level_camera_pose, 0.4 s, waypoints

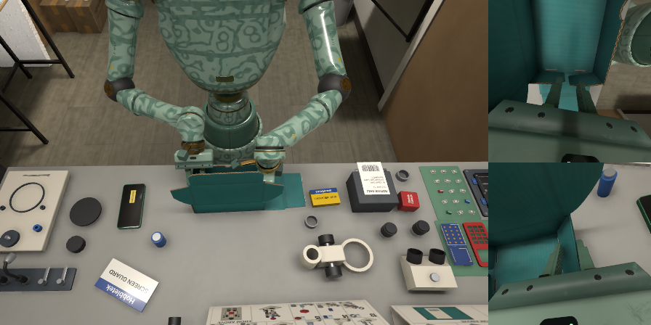R -149 849 427, 3 75 -66, -100 -1 -5, 27. L 60 836 447, 0 100 9, 12 -8 99, 28. Base. Camera 1683, 0 85 52, 100 0 0
R463712357503575434400499495027 L515709362500600509512492599028 B500500500

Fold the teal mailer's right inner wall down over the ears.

R462718352503575434400499495019 L515711362500600509511491599029
